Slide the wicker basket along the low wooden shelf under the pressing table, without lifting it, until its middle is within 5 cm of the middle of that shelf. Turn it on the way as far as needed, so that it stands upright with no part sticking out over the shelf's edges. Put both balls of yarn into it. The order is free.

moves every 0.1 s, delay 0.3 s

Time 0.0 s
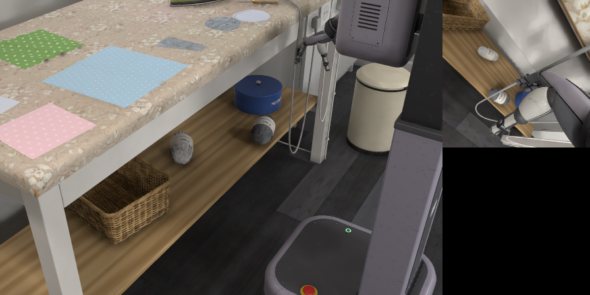C534 R572668607500600500416500555081t513490603i518589604m503590605r489590602e572555608

R500499499
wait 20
R494501494500496500500
R488502488500491501500
R481504480501486501500
R475505475501482502500
R472507471501479502500
R470507470501477502500
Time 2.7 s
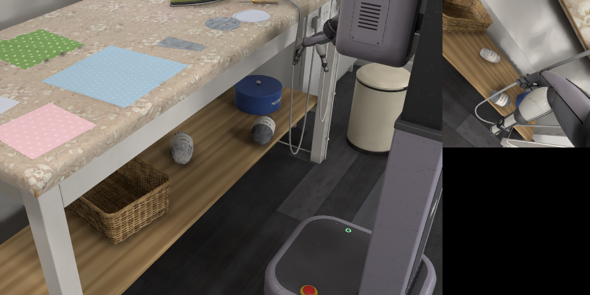C534 R570668605499600500414500550081t513490603i518589604m503590605r489590602e571555608

R470507470501477502500
R471506471500478502500
R475505474500482502500
R481504480500486502500
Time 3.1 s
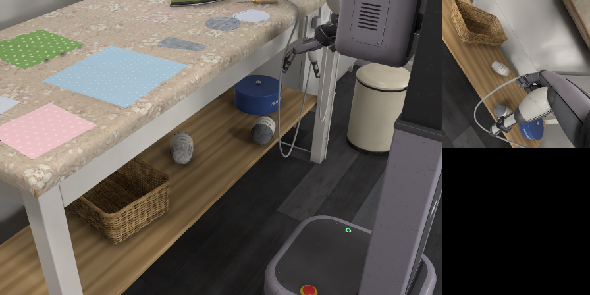C534 R562670597497600501405497530081t513490603i518589604m503590605r489590602e565558605

R488502486500491501500
hold
hold
hold
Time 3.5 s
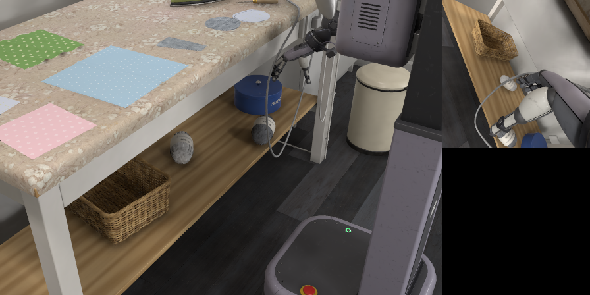C534 R554672589495600500401495512081t513490603i518589604m503590605r489590602e560560601

hold
hold
hold
hold
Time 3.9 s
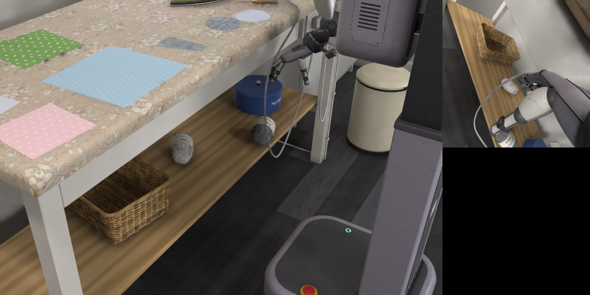C534 R553672588495600500400495509081t513490603i518589604m503590605r489590602e559560600

hold
hold
hold
R500501499501500500500m501500500e502502503
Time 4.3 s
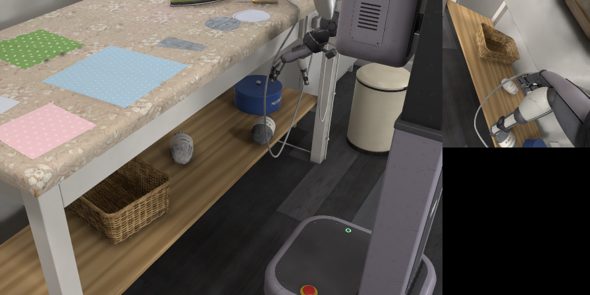C534 R553672588495600500401495509081t513490603i518589604m503590605r489590602e559560600

R500503498502501500500e506504508
R501506498503503499500e512507515
R502508498504504498500e520511521
R504510498505505497500e527514527
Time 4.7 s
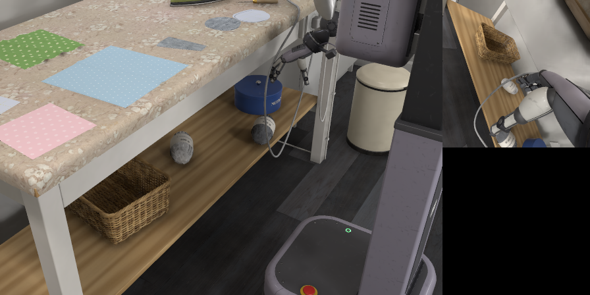C534 R553672588495600500401495509081t513490603i518589604m503590605r489590602e559560600

R505512497506506495500e535517532
R507513496506507493500e542522534
R509513496505507491500e550524535
R511512496503507489500e557527533
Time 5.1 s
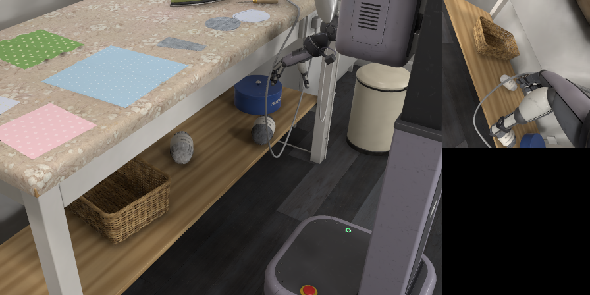C534 R554675588497600505401496513081t513490603i518589604m504590605r489590602e564563606

R512510496501506487500m499500500e564527530
R513507496499505486500e568529524
R514504496497504486500e571529518
R514501496495503488500e573528512
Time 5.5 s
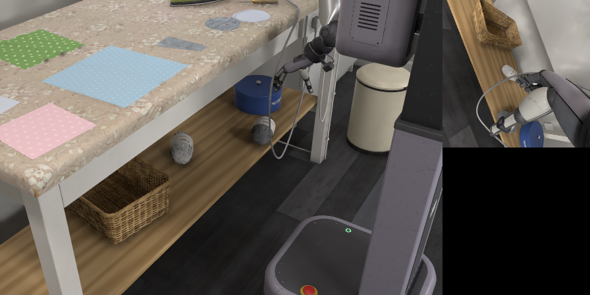C534 R558680587509599510403507522081t513490603i518589604m504590605r489590602e583572619

R514499498493502489500e571526505
R512497500492500491500e568523500
R511495501492500493500e561519494
R510494502492499495500e555516491
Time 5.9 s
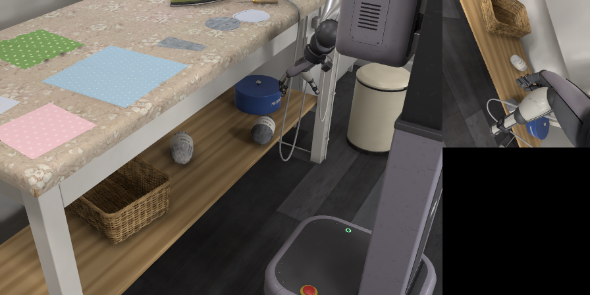C534 R562681586522597506405520525081t513490603i518589604m503590605r489590602e599579624

R508493503493499497500e548513489
R507494503494499499500e538508490
R505495503e528506491
R503497502498500500500e517502495
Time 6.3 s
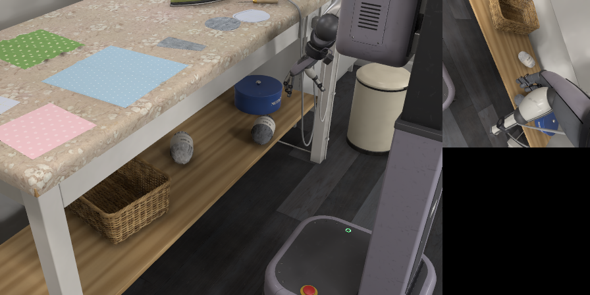C534 R566679586529596497407529523081t513490603i518589604m503590605r489590602e618585623

Re509502497
hold
hold
hold
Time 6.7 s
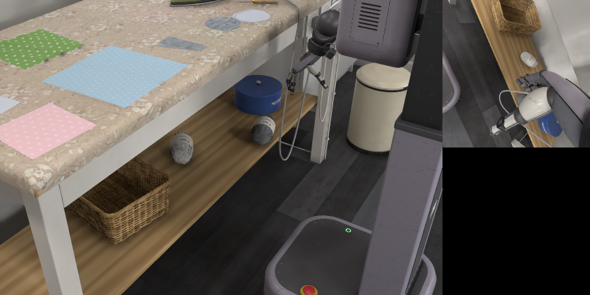C534 R568678587530595493407531522081t513490603i518589604m503590605r489590602e629588620

hold
hold
hold
hold
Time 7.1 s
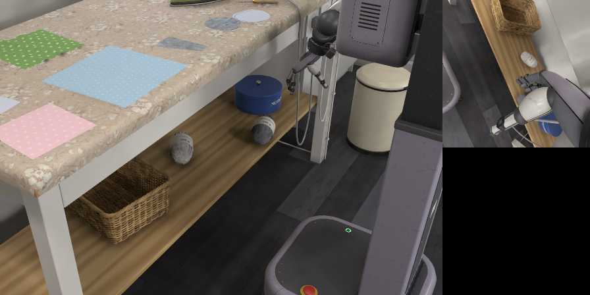C534 R568678587530595493407531522081t513490603i518589604m503590605r489590602e629588620

hold
hold
hold
hold
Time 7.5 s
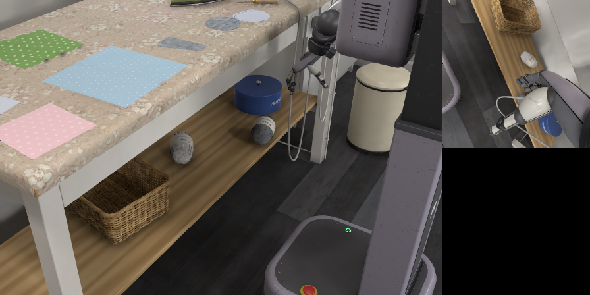C534 R568678587530595493407531522081t513490603i518589604m503590605r489590602e629588620

hold
hold
hold
R500501500
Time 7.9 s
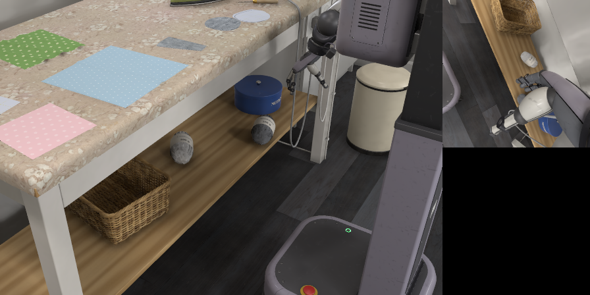C534 R568678587530595493407531522081t513490603i518589604m503590605r489590602e629588620

R500504500e501505500
R500509499e502510499
R499515499e502517499
R499521499e498520501
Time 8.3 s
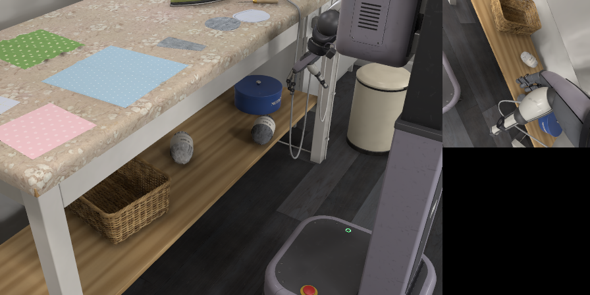C534 R568678587530595493407531522081t513490603i518589604m503590605r489590602e629588620

R499527499e496523502
R499531500e495526502
R500531500e498528501
R500531500e499529500
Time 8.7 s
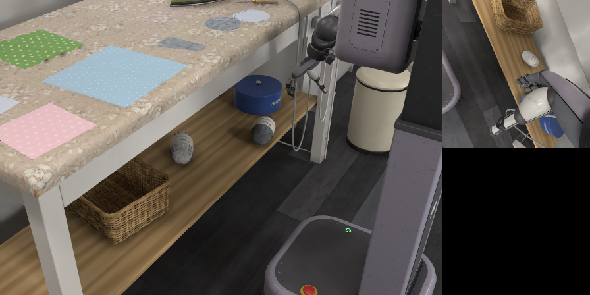C534 R568683587530595493407531522081t513490603i518589604m503590605r489590602e629592620

R500527499e500527500
R500524499e501525500
R499525499e500526500
R499527499e501528500
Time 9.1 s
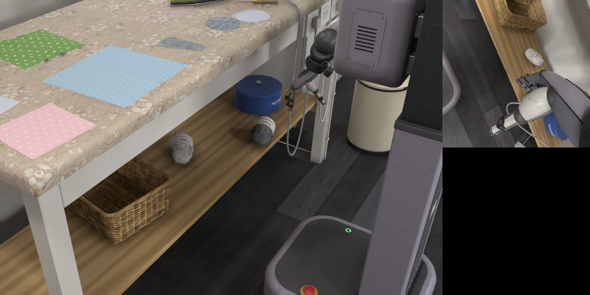C534 R568694587530595493407531522081t513490603i518589604m503590605r489590602e628602621

R499528499e501529500
R500527500e501528500
R500528500e501528500
R500529500e501530500
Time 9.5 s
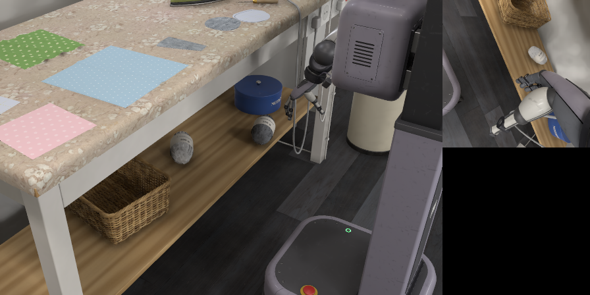C534 R568702587530595493407531522081t513490603i518589604m503590605r489590602e628611621

R500531499e501532500
R500531499e501532500
R500532499e501532500
R499531500e500532500
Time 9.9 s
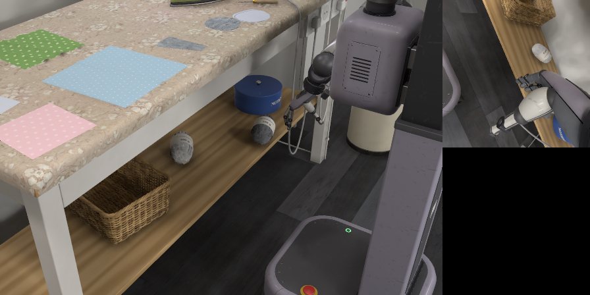C534 R568711587530595493407531522081t513490603i518589604m503590605r489590602e628620621

R499531500e501532500
R499532500e500532500
R500530499e501531500
R500530499e501531500
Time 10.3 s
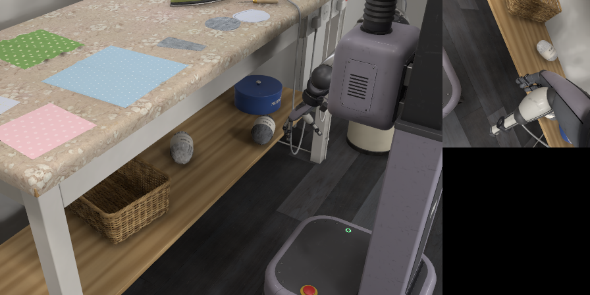C534 R568720587530595493407531522081t513490603i518589604m503590605r489590602e628627621

R500530499e501531500
R500532500e500532500
R500532500e500532500
R499532500e500532500
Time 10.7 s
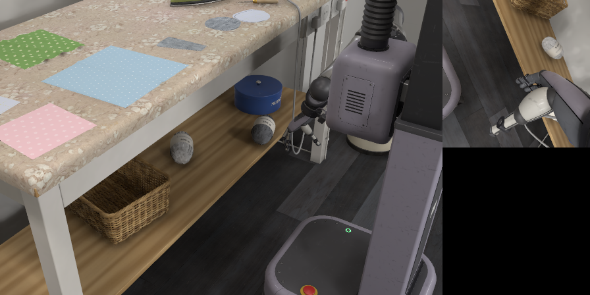C534 R568730587530595493407531522081t513490603i518589604m503590605r489590602e628637621

R499530500e501531500
R500528499e503531499
R500525499e506530498
R500520499e507527498
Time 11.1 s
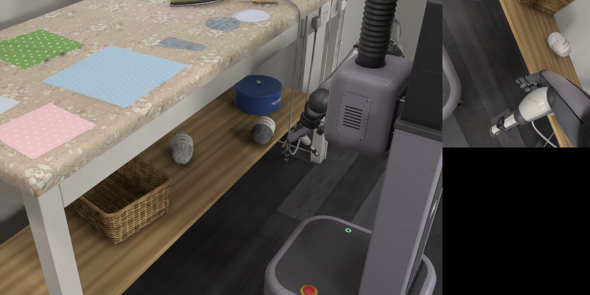C534 R568740587530595493407531522081t513490603i518589604m503590605r489590602e628647621

R500515500e505520498
R500509500e503513498
hold
hold
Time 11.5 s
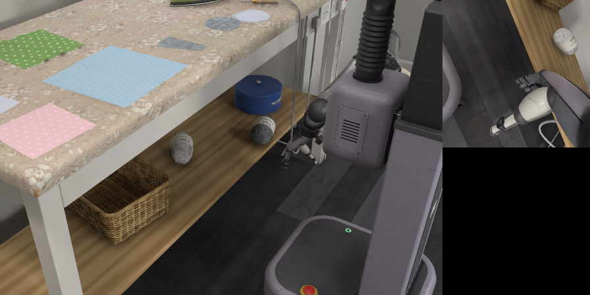C534 R568747587530595493407531522081t513490603i518589604m503590605r489590602e629656620

hold
hold
Ri500501500
Rt500496499i500505498m500502499r500501500
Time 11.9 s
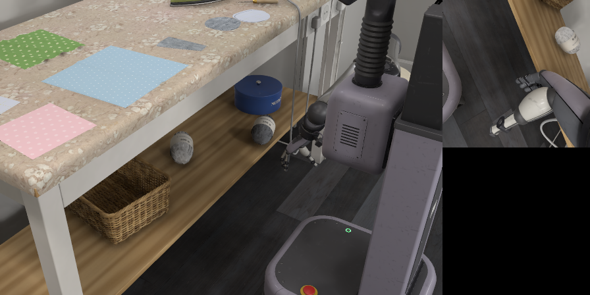C534 R568749587530595493407531522081t513490603i518589604m503590605r489590602e630659620

Rt500489494i500512493m500509495r500506497
Rt499484490i500517489m500514491r500511494
Rt499485489i500516488m501515490r500517488
Rt499490491m501511492r500512491
Ri500506494m500508494r500507494
Rr500505496
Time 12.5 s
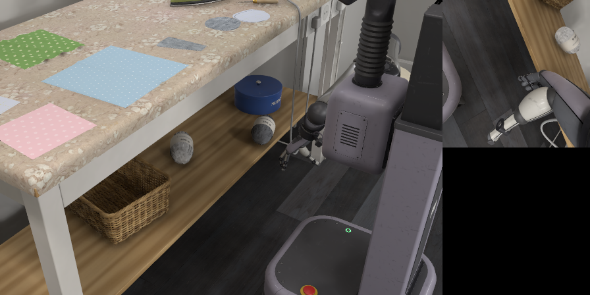C534 R568749587530595493407531522081t512477596i518602598m503601599r489598598e630659620

Rt501499499
R496499501t501500501i500498501m500498501r500501500
R485497505501501503500t501501501m500498501r500499501
R471495511503501507500t501501501
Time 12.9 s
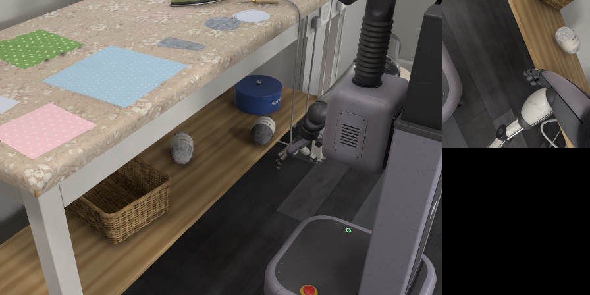C534 R568749587530595493407531522081t511470589i518610590m503610592r489609590e630659620

R456493517505502510500
R445491521506503513500
R438490523506504515500
R434489524506504516500
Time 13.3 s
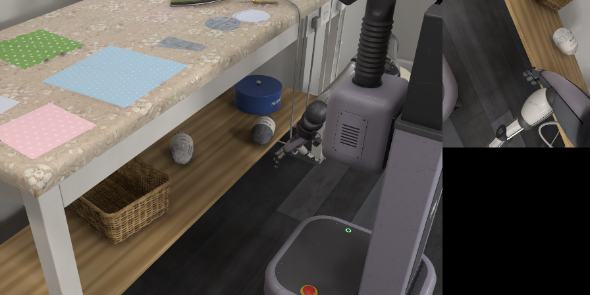C534 R563748589526596494406527523081t513470590i518608591m503609592r489609589e625658622

R433489524507504516500
R433489524507504516500
R433489524507504516500
R433489525507504516500
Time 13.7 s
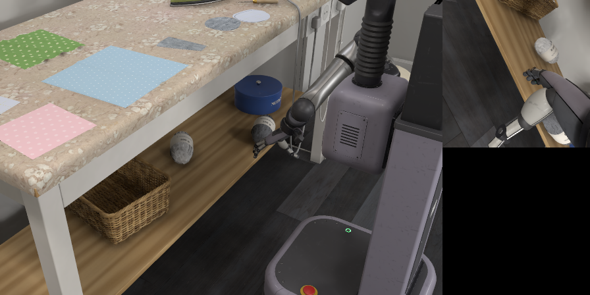C534 R543745597511599500405511528081t513470590i518608591m503609592r489609590e612656624

R433489525507504516500e466512497
R433489525507503516500e467514496
R434489524507504516500e466517494
R434489524507504516500e464517492
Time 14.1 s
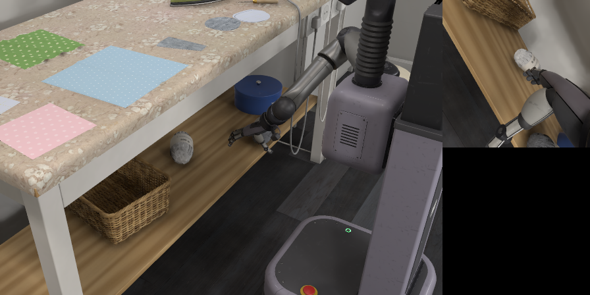C534 R522742605495600507406493532081t513470590i518608591m503609592r489609590e599657624

R435489524507504516500e466516491
R440490522507503515500e466518489
R449492519506503513500
R461494514504502510500
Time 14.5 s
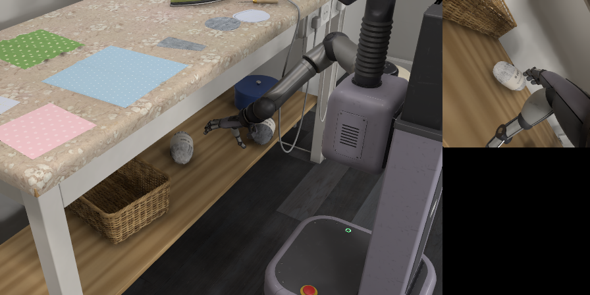C534 R503740612481597514409477534081t513470590i518608591m503609592r489609590e591661623

R476496509
hold
hold
R499499500
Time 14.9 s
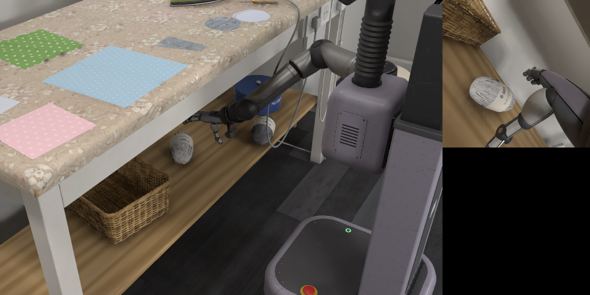C534 R486737618468592521414462535081t513470590i518608591m503609592r489609590e582665619

hold
hold
hold
hold
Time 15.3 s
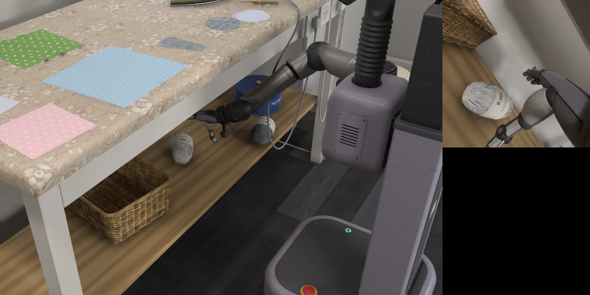C534 R483736619465591521416460535081t513470590i518608591m503609592r489609590e580666619

hold
hold
hold
Re501502501
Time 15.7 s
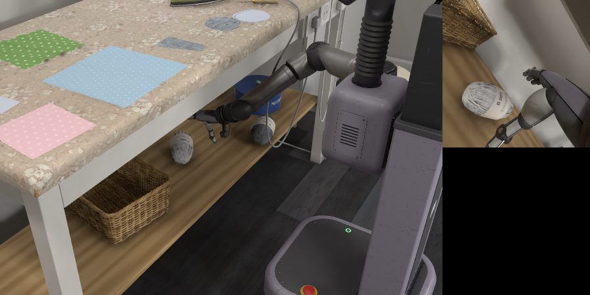C534 R483736619465591521416460535081t513470590i518608591m503609592r489609590e580666619

hold
R500498500e501504501
R500498500501500500500e503503502
Re503505502
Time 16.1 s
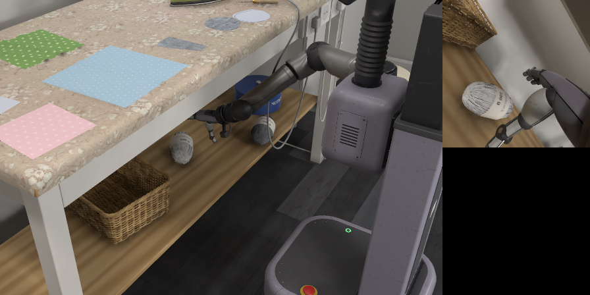C534 R483736619465591521416460535081t513470590i518608591m503609592r489609590e580666619

Re503505502
Re503505503
Re503506502
R500499499e503506503
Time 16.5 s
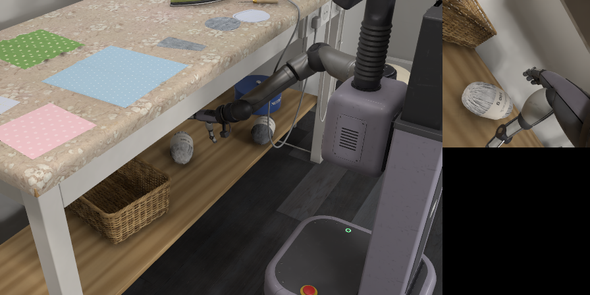C534 R483736620465591522416460535081t513470590i518608591m503609592r489609590e580668619

R500498499e504508503
Re505509503
Re505510503
Re505511502
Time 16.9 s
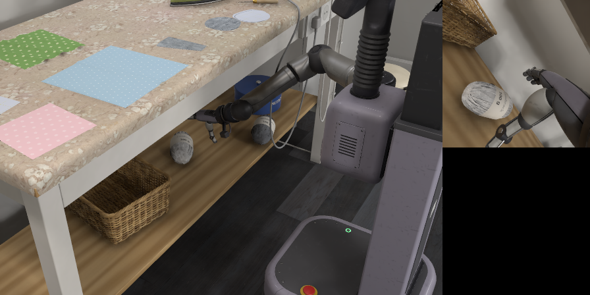C534 R483736620465591522416459535081t513470590i518608591m503609592r489609590e581669620

Re505509501
Re505510501
Re505511501
Re506511501
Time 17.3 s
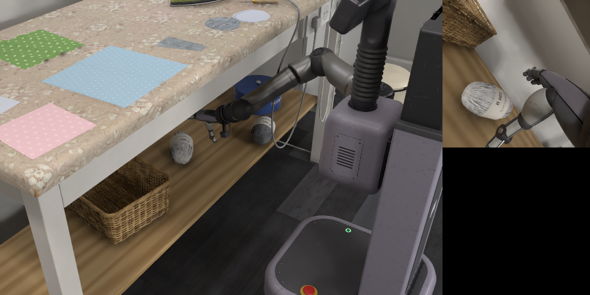C534 R483736620465591522416459535081t513470590i518608591m503609592r489609590e583672621

Re505511500
Re505513500
Re506513500
Re506514500
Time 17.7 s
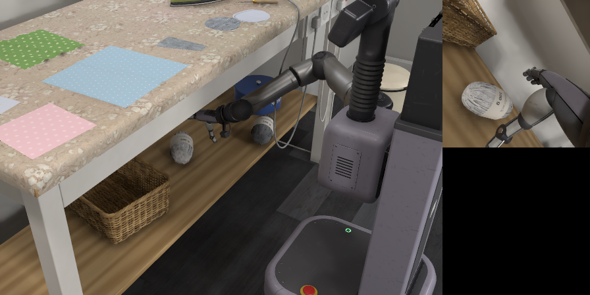C534 R483736619465591522416459535081t513470590i518608591m503609592r489609590e584676621

Re505512499
Re505513499
Re505513499
Re505513499
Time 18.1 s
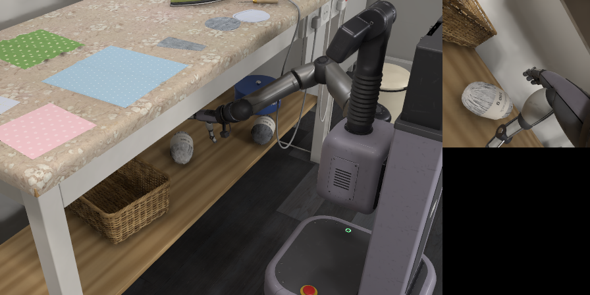C534 R483736619465591522416459535081t513470590i518608591m503609592r489609590e586680621

Re504512498
Re504513498
Re504513498
Re504513498
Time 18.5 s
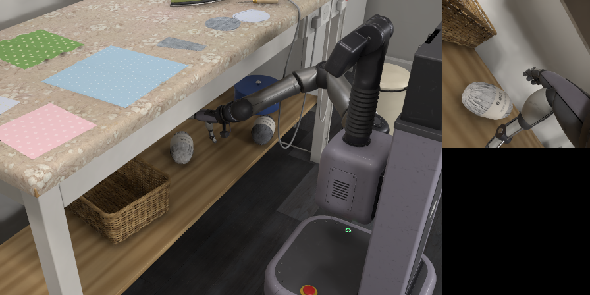C534 R483736619465591522416460535081t513470590i518608591m503609592r489609590e588684621

Re504513497
Re504514497
Re504515497
Re504515497
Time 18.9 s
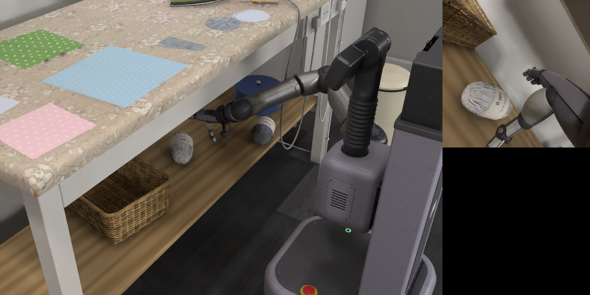C534 R483736619465591522416460535081t513470590i518608591m503609592r489609590e589688620

Re503515497
Re503515497
R500500500e503515497
Re503514497
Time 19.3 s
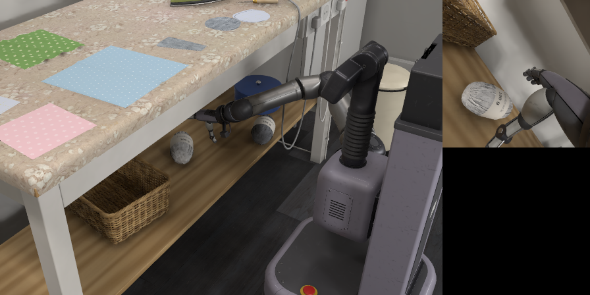C534 R483736619465591522416460535081t513470590i518608591m503609592r489609590e590692619

Re502513497
Re502511497
hold
Re501508498
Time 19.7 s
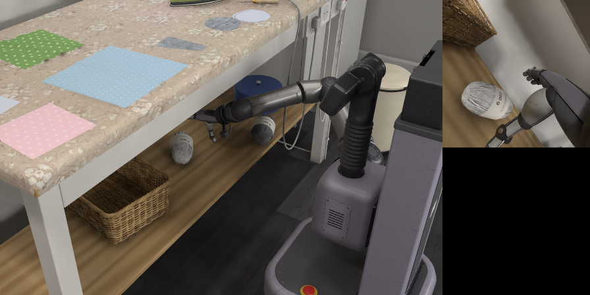C534 R483736620465591522416460535081t513470590i518608591m503609592r489609590e591697618

hold
R500500499e501506499
Re500504499
hold
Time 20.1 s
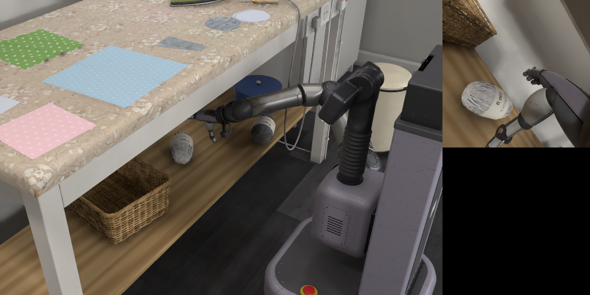C534 R483736620465591522416460535081t513470590i518608591m503609592r489609590e591699618

hold
hold
hold
R494509503501496500500t500504504i500494504m500495504r500494504
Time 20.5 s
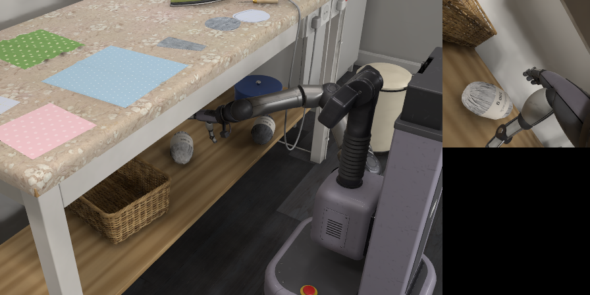C534 R483736619465591522416460535081t513470590i518608591m503609592r489609590e592701617

R488519507501492500500
R482529512502488500500i500495504m500495504r500494504
R478534514502486501500t500502501i500496503m500495503r500496503
R476537515502485501500t500502501
R476537516502485501500t500503502m500498502
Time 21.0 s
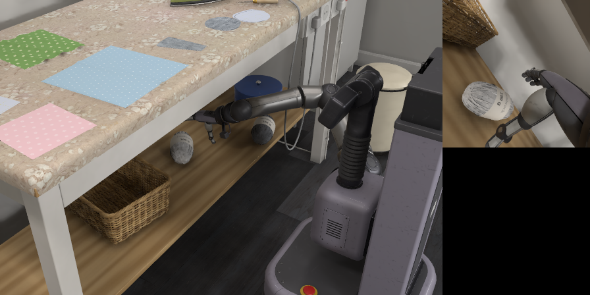C534 R481738620465591521415459532081t513473593i518604594m503605595r489605592e591702617

R478534514502486501500t500503502
R482529512502488501500t500501500i500499501e481514498
R488519508501492501500t500506503i500495503m500497501
Rt500501500i500499500m500499500
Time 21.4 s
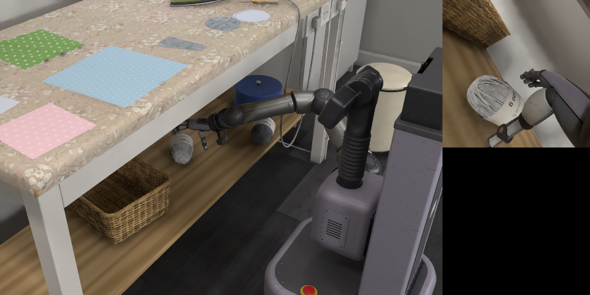C534 R474749625462591517411459518081t513476595i518600597m503601598r489601595e586707618

Rt500500501i500501499m500501499
Rm500502499
Rt500499500m500501500
Ri500501500
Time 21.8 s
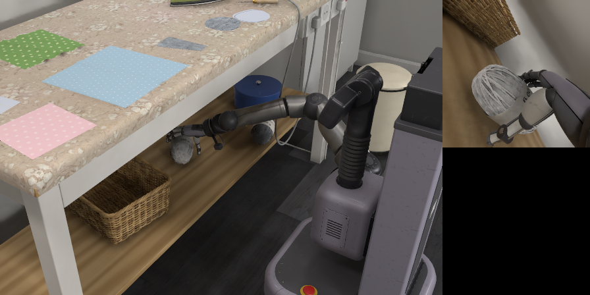C534 R469757628459590514410458508081t513480597i518598599m503599599r489601595e581710617

hold
Rt500502501i500497502m500496503r500496503
Rt500511506i500488507m500487506r500488507
Rt500512506i500488507m500487506r500488506
Ri500486505m500488503r500488503
Rt500510502i500487502m500490501r500489501
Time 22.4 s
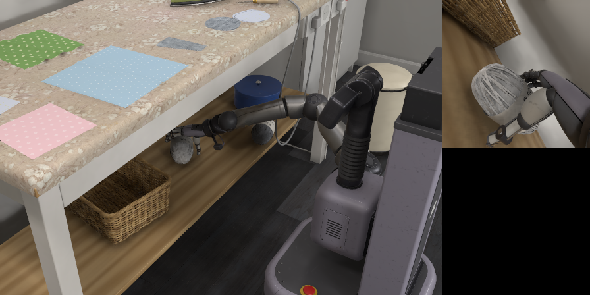C534 R469757628459590514410458508081t513479598i518599598m503600600r489600596e581710617

Rt500510501i500494501m500487500r500499500
Rt500497499i500501500m500496500r500500501
Rt499500501i500498501m500500501r500497501
Rt499508502i500494501m500499500r500498500
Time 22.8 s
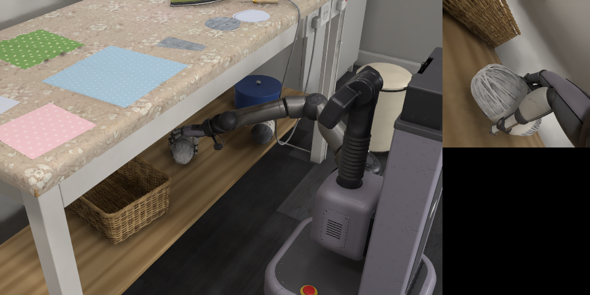C534 R469757628459590514410458508078t513492604i517582605m503583605r489585602e581710617

Rt500515503i500492501m500498500r500499500
R499497499t500513503i500494501r500498500
R499488493501499500500t500514503i500489500m500492500r500497501
R498476486
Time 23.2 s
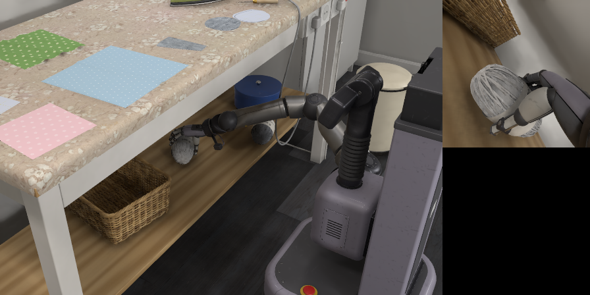C534 R469757628459590514410458508078t513491604i517581606m503583605r489584602e581710617

R497460477501498499500r500497500
R496449470501498498500i500492500r500498500
R496442465501498498500
R495440461501497498500r500498500
